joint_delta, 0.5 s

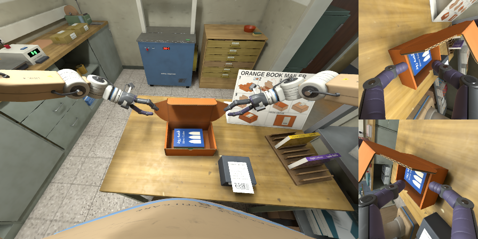R joints 96 47 -126 75 -14 51 -134, 474 -230 1038, 5 81 -59, 19 -59 -79, 39, tips 0 -30 145, 0 26 145. L joints 95 35 -126 78 -8 41 -124, 479 123 1037, 2 -81 -59, -21 -58 79, 39, tips 0 31 145, 0 -25 145. Torso joints 603. Base. Head 0 52. Camera 93 -1 1466, 62 0 -79, 0 -100 0

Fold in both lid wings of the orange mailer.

R507433479417521553442507t500498501i500505501 L509435483407512563441507t500501501i500494501 B500500500
